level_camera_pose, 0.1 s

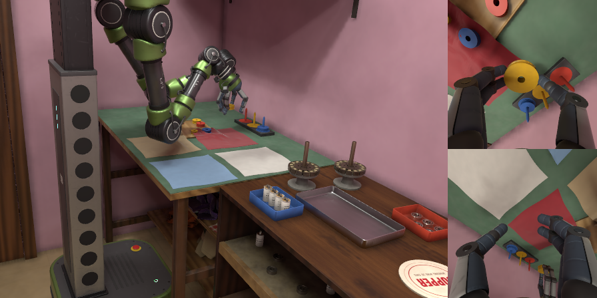R 66 462 1715, 17 98 12, -97 15 17, 49, tips 0 -34 145, 12 33 146, -12 33 146. L 57 526 2035, -1 100 0, 44 0 90, 48, tips 0 32 145, 12 -33 146, -12 -32 146. Base. Camera 1445, 2 35 94, 100 -6 0
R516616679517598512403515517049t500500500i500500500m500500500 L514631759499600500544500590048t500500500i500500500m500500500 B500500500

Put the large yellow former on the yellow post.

R516616679517598512403515517050i500501500m500501500 L526630761500600500551500586033t500488497i500511498m500511498
